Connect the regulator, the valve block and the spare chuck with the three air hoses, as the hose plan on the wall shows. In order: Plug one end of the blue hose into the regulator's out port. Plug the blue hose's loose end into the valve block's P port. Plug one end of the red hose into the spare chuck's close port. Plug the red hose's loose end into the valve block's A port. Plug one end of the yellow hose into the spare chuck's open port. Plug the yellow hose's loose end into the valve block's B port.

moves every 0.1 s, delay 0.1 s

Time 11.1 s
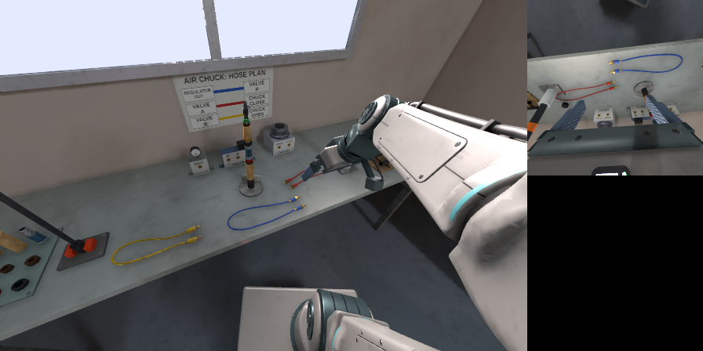C543 R539587345483588544407500464110e527526235

R500519500e500522500
R500514500e500520500
R500508500e500513500
hold
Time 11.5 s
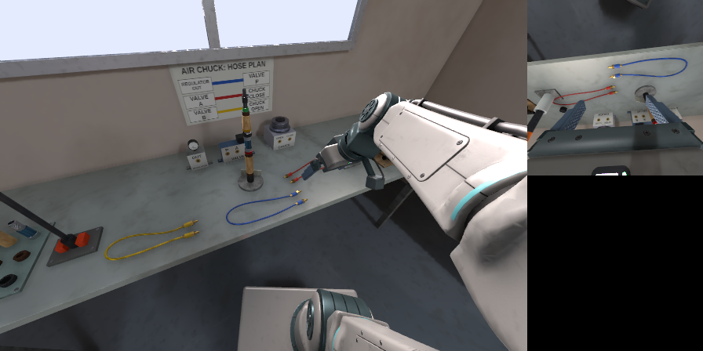C543 R539585345483588544407500464110e527526234

hold
hold
hold
R499503502500504500479
R498506504500508500460
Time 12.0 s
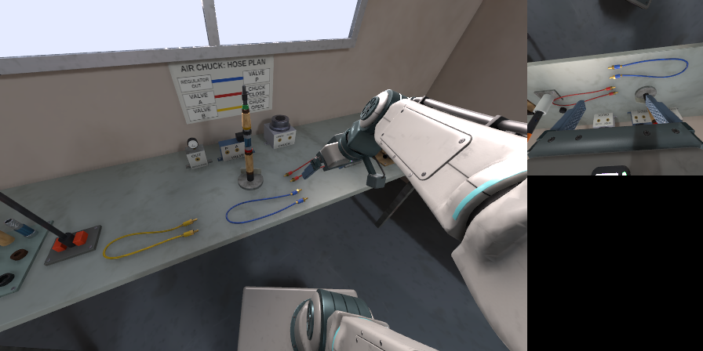C543 R539585345483588544407500464110e527526234

R497509506500513500460
R497511508499516500460
R496512509499518500466
R495513509500519500500
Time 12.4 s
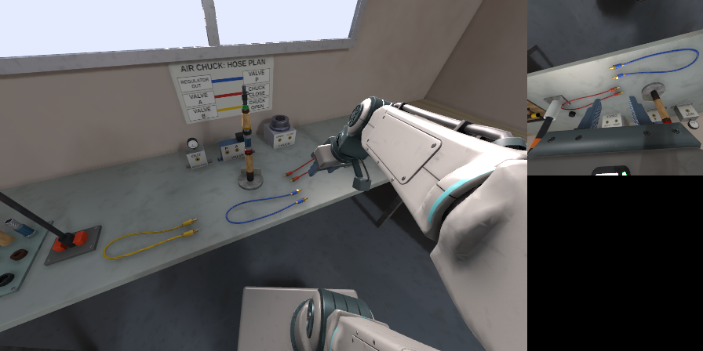C543 R538588347491589545402500480035e525526235

R495513509500520500500
R495512509500520499500
R495512510499519500500
R494511509500519500500
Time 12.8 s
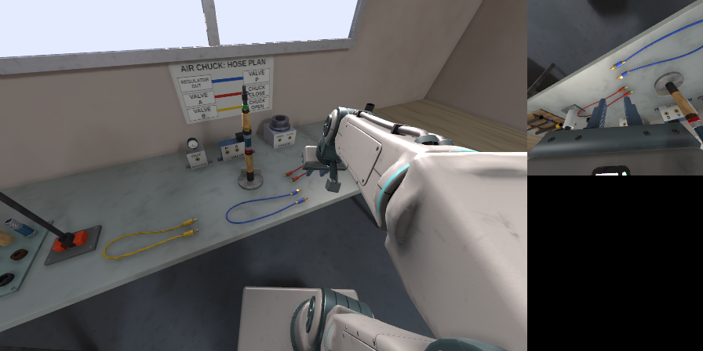C543 R536593351504589546400500508031e520525239

R494512510500520500500
R494511510500520500500
R494511511499520500500
R494511510499520500500
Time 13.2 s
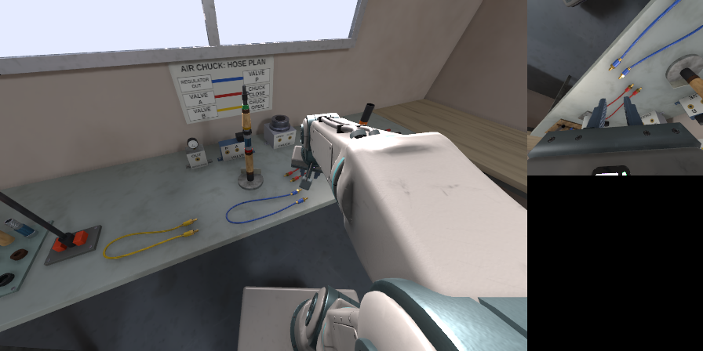C543 R533598355516589543406500535031e517524245

R493512510500520500500e495498522
R493512509500519501500
R494513509500519501500
R494515509500520500500
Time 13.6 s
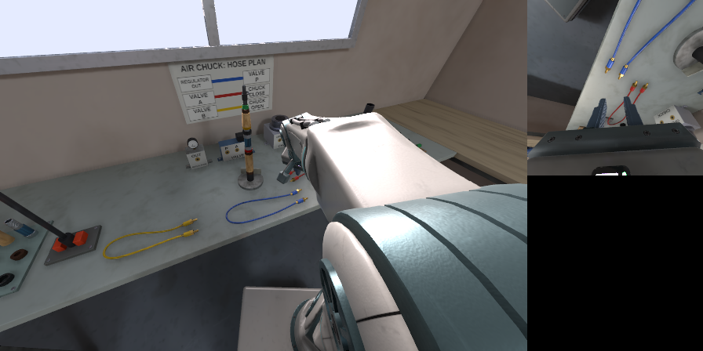C543 R531603359527590536419500559031e516523255

R494517508500520500500
R494517508500520501500
R494516507500519501500e566502552
R494516508501519501500
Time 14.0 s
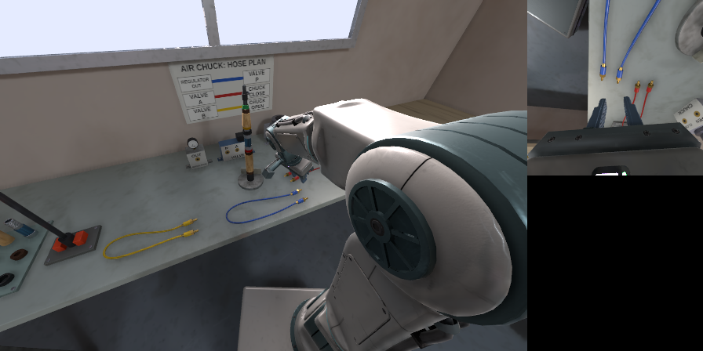C543 R528609363535590526439501579031e528522269

R494517508501518500500
R494516506500517500500
R496513504500513500500
R497509503500510500500
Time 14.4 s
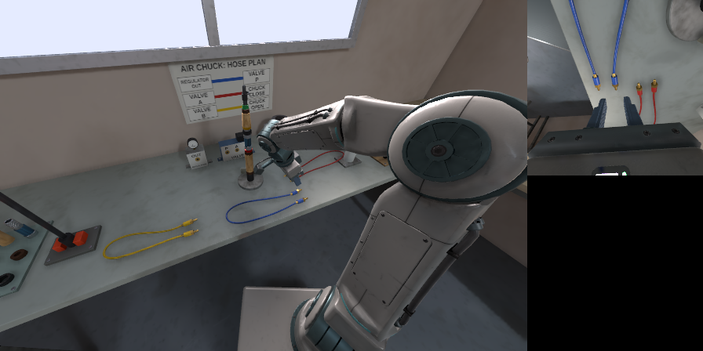C543 R526616366540590517461500592031e545526289

R498505502
R499502501500502500500
R500500500
hold
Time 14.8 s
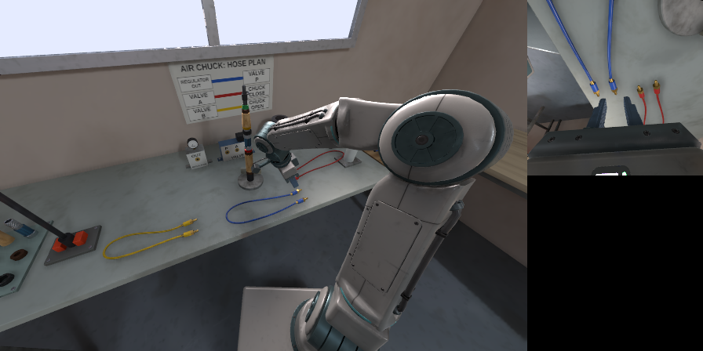C543 R525619367541590513470500595031e547528294

hold
R501506499500497500500
R503513499500494500500
R504519499500491501500
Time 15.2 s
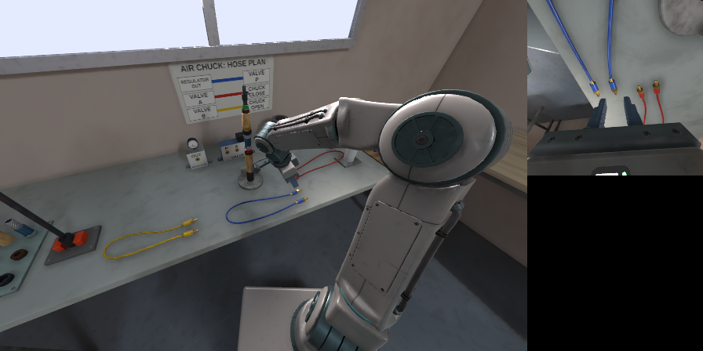C543 R525619367541590514468500595031e547528294

R504521500500490501500e508503504
R504521500500492500500
R503520500500495500500
R501518499
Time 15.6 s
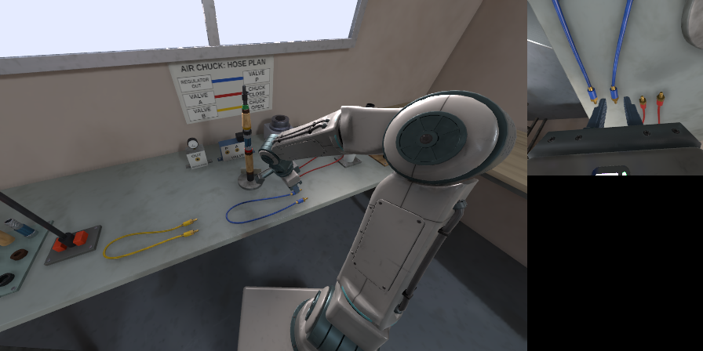C543 R527628366539590519457500590031e549529296

R500516500
R500510500
hold
hold
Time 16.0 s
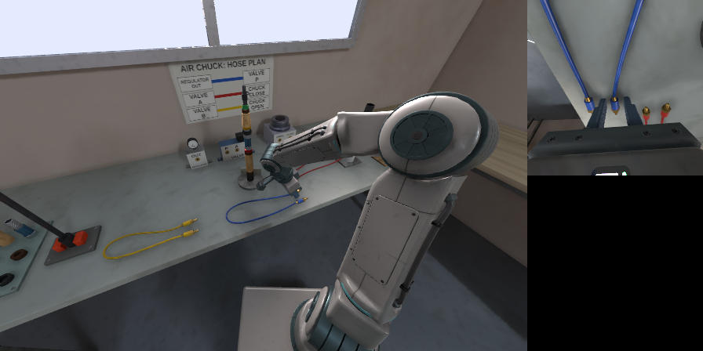C543 R527634366538590519455500590031e550531299

R500500500500500500469
hold
hold
hold
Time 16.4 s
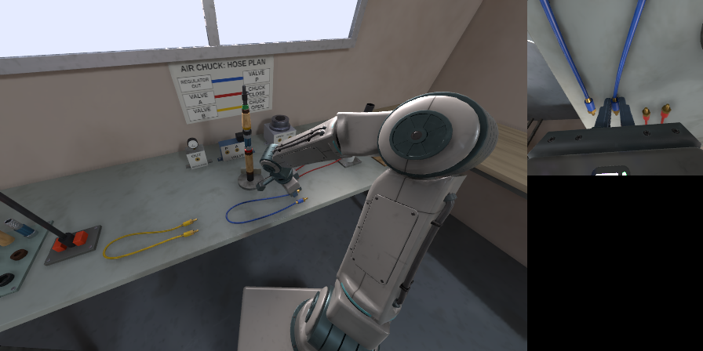C543 R527634366538590519455500589013e550530299

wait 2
R500489500
R499477500500499500500
R490466498499495500500e493490478
R480464497498491500500e491491479
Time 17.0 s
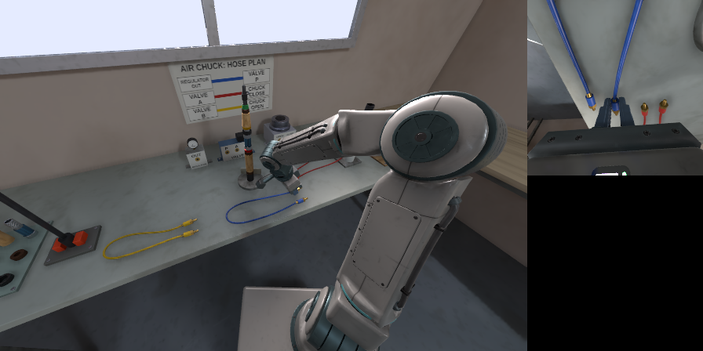C543 R527630366538590520455500589013e549529296

R469469496498486499500e490493483
R462475495499483499500e490495489
R459481495498481499500
R458483496498481500500
